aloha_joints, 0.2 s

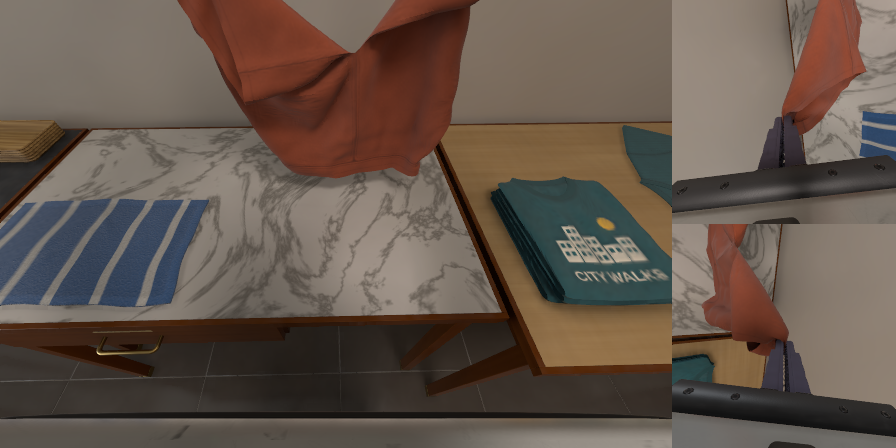R joints 132 24 -99 59 -85 82 -57, 660 -197 686, 67 2 -75, 75 2 67, 4. L joints 137 26 -109 62 -78 78 -55, 650 213 686, 67 1 -74, -74 -2 -67, 3. Torso joints 367. Base. Head 0 52. Camera 146 0 684, 62 0 -79, 0 -100 0
[2.398, 0.453, -1.901, 1.090, -1.368, 1.365, -0.953, 0.02, 2.296, 0.426, -1.726, 1.029, -1.480, 1.425, -0.993, 0.03, 0.367, 0.000, 0.000, 0.000, 0.000, 0.906]

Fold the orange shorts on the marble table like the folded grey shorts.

[2.400, 0.506, -1.910, 1.207, -1.378, 1.358, -0.893, 0.04, 2.288, 0.485, -1.732, 1.152, -1.484, 1.421, -0.928, 0.01, 0.367, 0.000, 0.000, 0.000, 0.000, 0.903]
